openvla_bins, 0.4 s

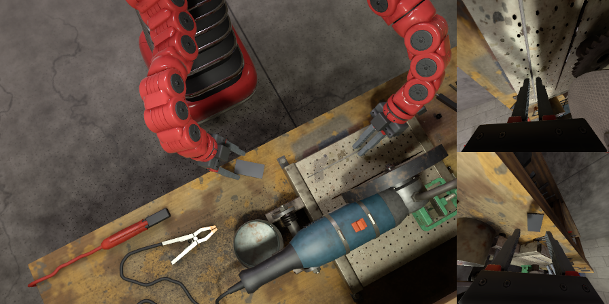R 25 33 1063, 55 29 78, 24 -95 18, 54. L 345 -10 1056, -35 58 73, 44 79 -42, 12. Camera 1111, 0 -18 -98

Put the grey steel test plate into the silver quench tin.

129 127 129 128 127 127 172 128 128 128 128 128 128 40
